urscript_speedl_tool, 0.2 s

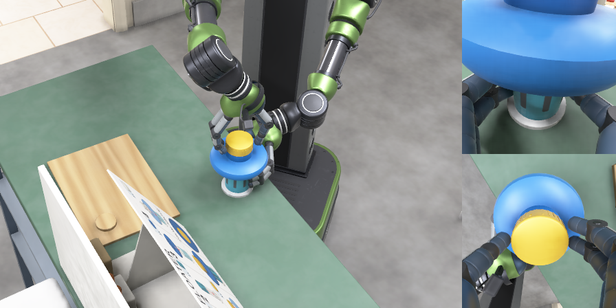R 47 1104 1113, -1 100 -1, -98 -2 -22, 61, tips 0 -40 145, 12 39 147, -12 39 147. L 49 1211 1121, -47 23 -85, -88 0 48, 49, tips 0 34 145, 12 -33 146, -12 -32 146. Base. Camera 2145, 2 72 70, 100 -3 0

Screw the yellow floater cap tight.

speedl(in_tool([0.002, -0.003, -0.003, 0.04, -0.02, -1.13]), a=5) # right
rq_move(130) # right
set_thumb([0.000, 0.000, 0.000]) # right
set_index([0.000, 0.000, 0.000]) # right
set_middle([0.000, 0.000, 0.000]) # right
speedl(in_tool([0.000, 0.000, 0.000, 0.00, 0.00, 0.00]), a=5) # left
rq_move(186) # left
set_thumb([0.000, 0.000, 0.000]) # left
set_index([0.000, 0.000, 0.000]) # left
set_middle([0.000, 0.000, 0.000]) # left
set_base([0.000, 0.000, 0.00])
